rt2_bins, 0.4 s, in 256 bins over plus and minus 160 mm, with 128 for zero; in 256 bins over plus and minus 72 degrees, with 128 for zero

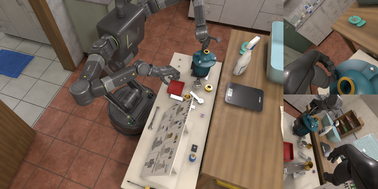R 435 -156 1064, 46 8 -88, 45 84 31, 35, tips 15 22 124, 23 72 126, 6 72 125, -10 40 66, -21 39 59. L 464 271 977, 0 0 -100, 1 -100 0, 12, tips 15 -32 124, 24 -57 125, 7 -60 126, -10 -42 58, -22 -40 53. Base. Camera 708 -831 1976, -33 46 -82, 85 53 -4

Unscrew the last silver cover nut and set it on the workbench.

0 128 128 128 128 128 128 160 128 128 128 128 128 128 128 128 128 128 128 128 128 128 128 127 127 128 128 128 45 203 128 128 128 128 123 128 128 125 127 128 131 132 128 128 131 128 128 128
